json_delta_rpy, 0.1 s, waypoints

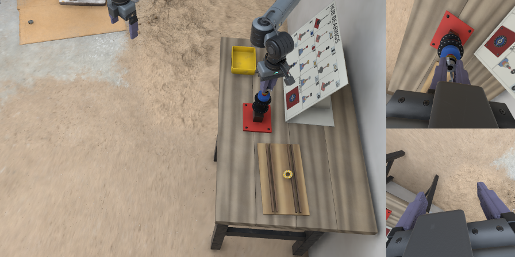R 579 -93 1096, 0 0 -100, 0 -100 0, 94. L 362 405 1018, 0 0 -100, -88 48 0, 17. Base. Camera 1227 813 2153, -41 -35 -84, -70 72 5

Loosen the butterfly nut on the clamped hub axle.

{"left": {"position": {"x": 0.0, "y": 0.3, "z": -1.1}, "grip": 0.60}}
